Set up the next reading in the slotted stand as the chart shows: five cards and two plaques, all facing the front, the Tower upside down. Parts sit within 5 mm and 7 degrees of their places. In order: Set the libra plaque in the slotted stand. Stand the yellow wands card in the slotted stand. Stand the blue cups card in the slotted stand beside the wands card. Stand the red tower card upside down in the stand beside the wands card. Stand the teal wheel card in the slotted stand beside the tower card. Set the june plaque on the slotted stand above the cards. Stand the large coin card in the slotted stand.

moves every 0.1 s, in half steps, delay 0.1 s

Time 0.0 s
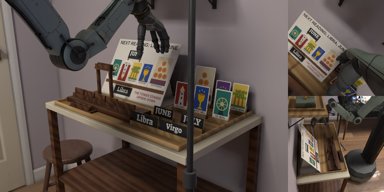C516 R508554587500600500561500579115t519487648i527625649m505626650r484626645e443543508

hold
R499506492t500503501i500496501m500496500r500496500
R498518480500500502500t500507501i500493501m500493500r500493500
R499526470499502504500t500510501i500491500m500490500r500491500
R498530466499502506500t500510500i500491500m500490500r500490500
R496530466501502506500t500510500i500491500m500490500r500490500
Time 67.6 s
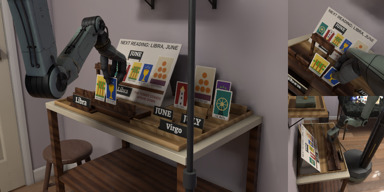C516 R465583587489599504565504576000t519547648i528563650m505562649r484560645e430559484

R500502498
R500504498t500506498i499495498
Rt500502500i500498500r500499500
Rt500499500i500501500m500501500r500501500
hold
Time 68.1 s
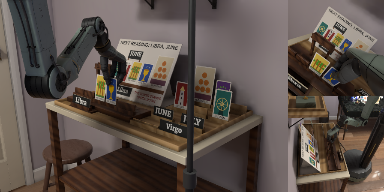C516 R465584587489599504565504576000t519546649i527563650m505562649r484560646e430559483

Ri500501499m500502500r500502500
Rt500499500i500501500m500502500
Rt500497500i500504500m500503500r500503500
Rt500494500i500508500m500507500r500508500
Rm500507501r500509500
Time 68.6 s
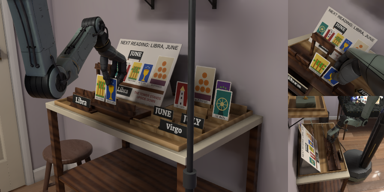C516 R465584587489599504565504576004t519543649i527567650m505566649r484563645e430559483

Rt500498500i500504500r500508500
hold
hold
R502482500
R506464501t500498500i500501500m500502500r500502500
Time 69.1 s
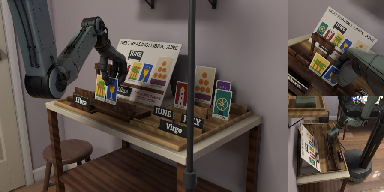C516 R465583587489599504565504576013t519540649i528572650m505572650r484573645e430559483

R518450501503500504500t500497500i500502500m500503500r500503500
R534448498505502507500
R559466491511504514500
R579490486516504521500
R589498484519504525500
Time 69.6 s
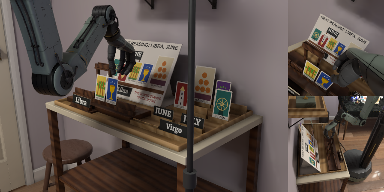C516 R475572586481598510566504575018t519537649i528574650m505575650r484575645e434558488

R592498483519504525500
R597496484520506523500
R603494483521506525500
R606492481521506525500
R610490480521508525500
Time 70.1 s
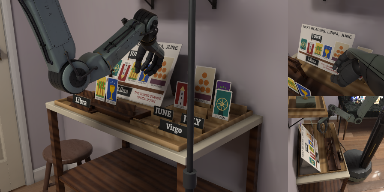C516 R502571583459586530567507574018t519537649i528574650m505575650r484575645e446556488

R608494480521508525500
R607498483519506525500
R603502483518506521500
R595508485516506519500
R585512485513504518500
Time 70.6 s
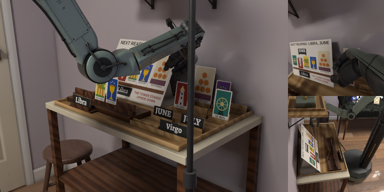C516 R531569578442567547569509572018t519537649i528574650m505575650r484575645e467549490

R575514486513504514500
R567516490510506512500
R559516491508506511500
R549514491508504509500
R533510494505502505500
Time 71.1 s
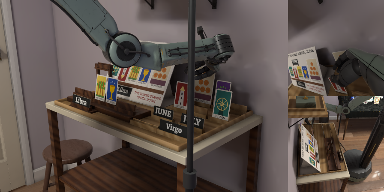C516 R550572575435552556570511571018t519537649i528574650m505575650r484575645e485538491

R518504497
hold
R498500500
hold
hold
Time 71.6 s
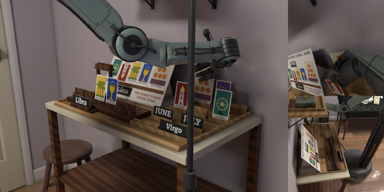C516 R553573575435550557570511570018t519537649i528574650m505575650r484575645e490534491

hold
R493516505500500502500
R483532509
R480540512
R478542512
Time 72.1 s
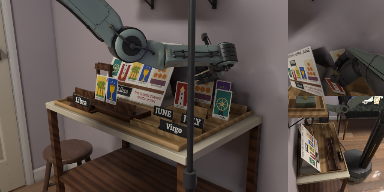C516 R551578576434550557570512571018t519537649i528574650m505575650r484575645e489534492

R476542511
R477540510t500502500i500499500m500498500r500498500
R481534509t500505500i500496500m500495500r500495500
R485528509t500505500i500496500m500495500r500495500
R491516504t500505500i500495500m500495500r500495500
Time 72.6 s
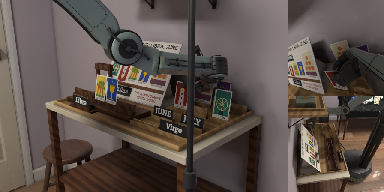C516 R545589579434549557570512571012t519540649i528572650m505571650r484572646e486536493

Rt500502500i500499500m500499500
Rt501506498i500497499m500498499
Rt500502500i500497500m500497500r500498500
Rt500503500i500496500m500495500r500495500
Rt500497501i500496500m500495500r500495500
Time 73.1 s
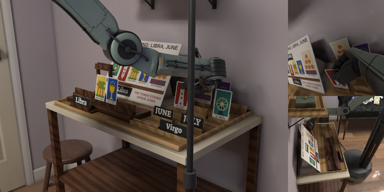C516 R544590579434550557570512570002t520546648i528567650m505567650r484567646e486537493

Ri500495500m500496500r500496500
Rt500503500i500499500m500500499
Rt500509498i499498499m500499499
Rt501513496i499496498m500498499r500496500
Rt501509497i500494498
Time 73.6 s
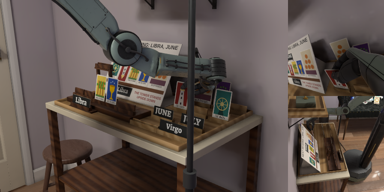C516 R544590579434550557570512570000t520547648i527564650m505563649r484562646e486537493

Ri500494498
R502496502m501497499r501497499
R505478503t501509497
R505456505m500498499r500498499
R496448503493498493500
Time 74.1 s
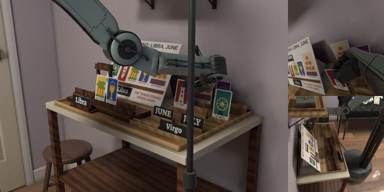C516 R545586580435550557570512570000t520547648i527563650m506561649r484559646e485537493

R485452497485496486500
R475472486480496481500
R468492481478494478500
R464500482475492476500
R465500484475492474500
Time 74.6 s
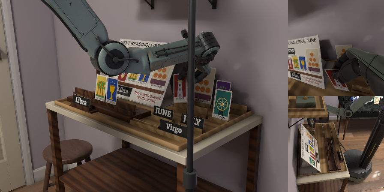C516 R539579576443569544570512571000t520547648i527563650m505561649r483559646e476544492

R467498486475492474500
R469498487473490476500
R472496489473490476500
R472496491473492474500
R472494493473492474500
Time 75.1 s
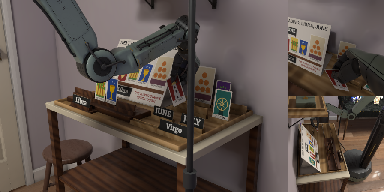C516 R532579572461590521568513572000t520547648i527563650m505561649r483559646e466549492

R475494494475492476500
R475494494473492476500
R472496493473492474500
R470496489473492474500
R465502484473492474500
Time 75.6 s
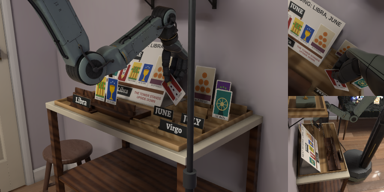C516 R525578568484599495566514573000t520547648i527563650m505561649r483559646e458551495

R457508477473492474500
R448514471473492476500
R440524460473492476500
R432532451473492474500
R425536445475492476500
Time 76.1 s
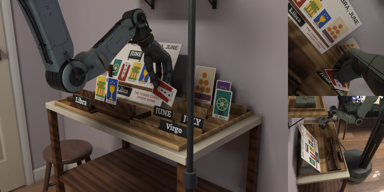C516 R512582558510595470565517574000t520547648i527563650m505561649r483559646e444556491

R424542443478494480500
R438546448483496485500
R452546460488498490500
R471542477493498495500
R488534490
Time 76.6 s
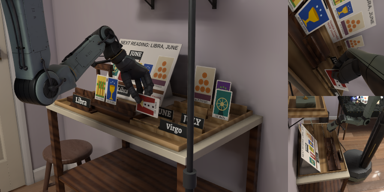C516 R496593544526586456565518574000t520547648i527563650m505561649r483559646e427560473

R498520498
hold
hold
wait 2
R500506500500498502500t500509497
R498514500500494502500
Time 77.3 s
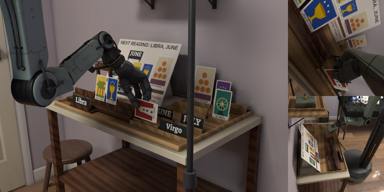C516 R495597544526586456564519574000t520547648i527563650m505561649r483559646e426560470

R498516498498494502500
R498514498498494502500
R500516498
R500518498
hold
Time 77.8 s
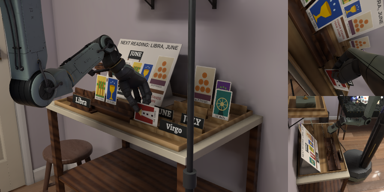C516 R495601544527586457560520577000t520547648i527563650m505561649r483559646e425560469

R498502500
hold
R500500500
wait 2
R500502500
R500504500t500506498i500496498
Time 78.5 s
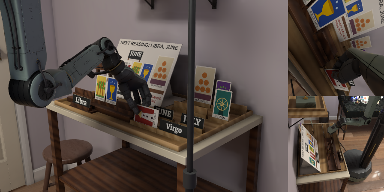C516 R495602544527586457560520577000t520547648i527563650m505561649r483559646e425560468

Rt500502500i500499500m500499500r500499500
Rt500499500i500501500m500501500r500501500
hold
Ri500501500m500501500r500502500
Rt500499500i500501500m500502500r500502500
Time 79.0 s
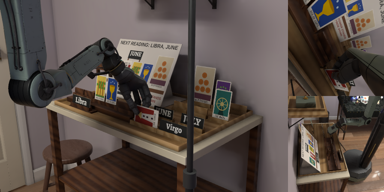C516 R495603544527586457560520577000t520546649i527565650m505562649r483559646e425560468

Rt500497500i500503500m500503500r500503500
Rt500494500i500506500m500508500r500507500
Ri500506500r500509500
Rt500498500m500505501r500509500
Rm500502501
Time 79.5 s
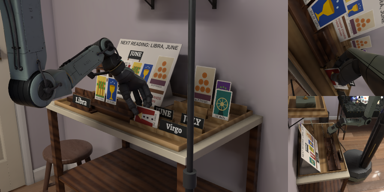C516 R495603544527586457560520577010t519541649i527570650m505570649r483567645e425560468

hold
Rm500501500
hold
hold
R499486504
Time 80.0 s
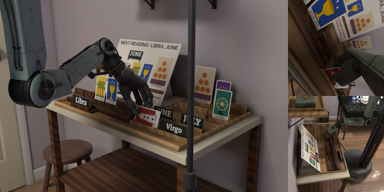C516 R495603544527586457560520577012t520540649i527572650m505572650r483573646e425560468

R498468511
R497448517
R499438516503502504500t500498500i500502500m500502500r500502500
R509456506511506514500t500497500i500503500r500503500
R519480494516508523500m500502500
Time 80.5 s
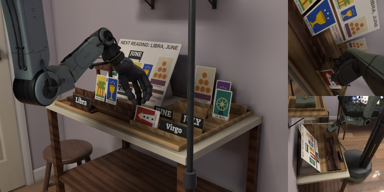C516 R494592547526587458560520577013t520540649i527572650m505573650r483573646e427560472

R526492487519510525500
R526496485521510525500
R525498483521510527500
R525498483519510527500
R525500483519510525500
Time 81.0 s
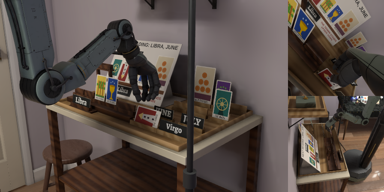C516 R499590544500596474562520576018t519538649i527575650m505575650r483576646e430560475

R525500483521512525500
R525500483521512525500
R527500483519510525500
R527500483519510525500
R527500483521510525500
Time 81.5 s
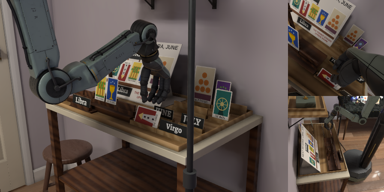C516 R505590541474596494564522573018t519538649i527575650m505575650r483576646e436559476

R527500481521510525500
R529502480519510527500
R529504480519510527500
R529502482521510525500
R527502481518510523500
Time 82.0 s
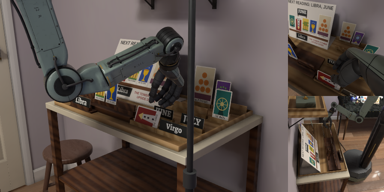C516 R512590536451586516565524572018t519538649i527575650m505575650r483576646e445558476

R525502481516510521500
R520502486513508518500
R515500491510504512500
R507500495505502505500
hold
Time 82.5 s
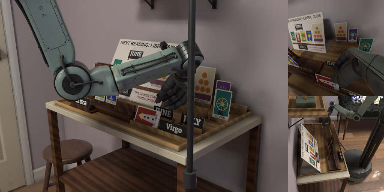C516 R518590533438571532566526571018t519538649i527575650m505575650r483576646e452556474

hold
hold
hold
R490518500498500500500
R478536500
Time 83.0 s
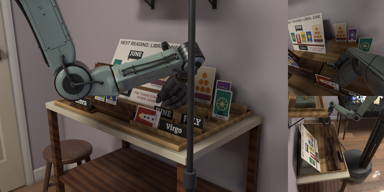C516 R518590533438571533566525571018t519538649i527575650m505575650r483576646e452556474

R472542501
R474542501500502500500t500502500i500499500m500498500r500498500
R478536500t500505500i500495500m500495500r500495500
R482528499m500495500r500495500
R490516500t500504500i500495500m500495500r500495500
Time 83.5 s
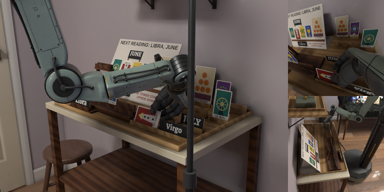C516 R512600533438571533567526570014t519540649i527573650m505572650r483573646e445558473

Ri500499500m500499500
Rt500506498i500497499m500498499
Rt500502500i500497500m500497500r500498500
Ri500496500m500495500r500495500
Rt500497500i500496500m500495500r500494500
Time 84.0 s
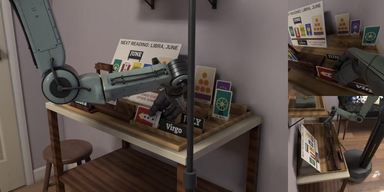C516 R510602533438571533567526570003t520545648i527567650m505567650r483568646e444558473

Rt500498500i500495500
Rt500504499i500499499m500500499
Rt501509498i500498498m501500499
Rt501511497i500497498m501499499r500498500
hold
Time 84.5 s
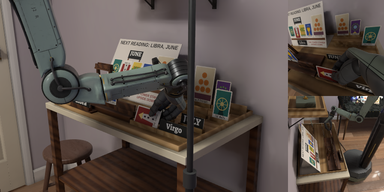C516 R510602533438571533567526570000t520546648i527564649m505563649r483562646e444558473

Rt500507498i499495499
R502498502i499495498
R507482507
R511462514498500500500
R502448522493498497500t501507498
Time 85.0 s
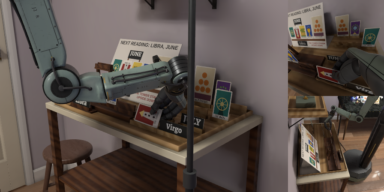C516 R511599534438571533567526570000t519547648i527564649m506562648r483560646e444558473

R485444531488496492500m500499500
R460458538485494484500
R438474542482494477500
R429480544481494473500
R429482544481492473500
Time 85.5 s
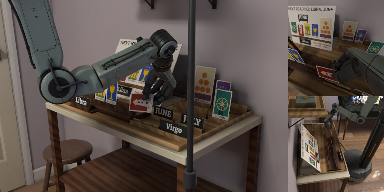C516 R502589543448584519568526568000t519547648i527564649m506562649r483561646e440559475

R434484540481492473500
R440486539483494475500
R442488539484494477500
R446488536484494479500
R448488538486494478500
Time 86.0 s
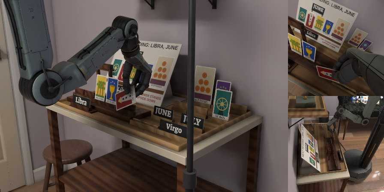C516 R485585553471596500570521568000t519547648i527564649m506562649r483561646e429560473

R450490540486494478500i500496499m500498499r501499499
R450492540484494479500
R448494540482494477500
R449494542481494475500
R447494546481492475500
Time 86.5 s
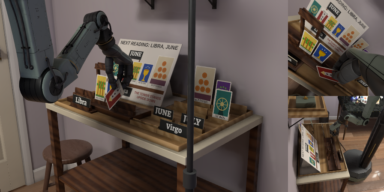C516 R472583564494598483571516569000t520547648i527564649m506562649r484560645e429560477

R445494547481492475500
R446494550481492475500
R445494555481492475500
R444494559479494473500
R442494563479494473500
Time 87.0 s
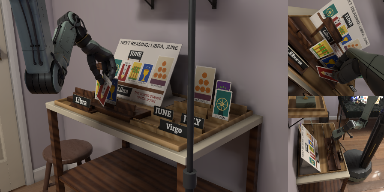C516 R458581577521591465569511571000t520547648i527564649m506562649r484560645e427557492

R441492568481492473500
R442492572483492475500
R445494569484494477500
R451494566484494481500
R455494563487494482500
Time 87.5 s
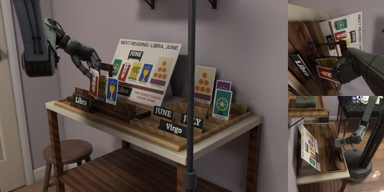C516 R443578595545575451567507573000t520547648i527564649m506562649r484560645e417549514

R462494558491496485500
R465494553492496487500
R469494550492496489500m500497498r499500500
R472500546494496491500
R480508536495496493500
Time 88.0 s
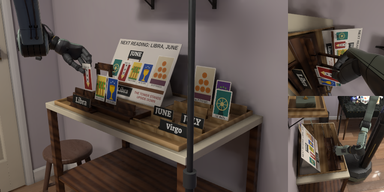C516 R434576611557562446566505575000t520547648i527564649m506562648r484560645e407535533

R483512531495498493500
R487514527497498494500
R495522517
R503526506
R504514501
